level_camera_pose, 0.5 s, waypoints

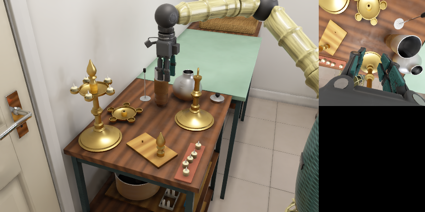R 30 516 1062, 1 100 0, 39 0 92, 44. Camera 727, 0 53 85, 100 0 0
R508629516501600500539500592044

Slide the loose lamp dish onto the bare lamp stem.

R477651514501600500479500598044
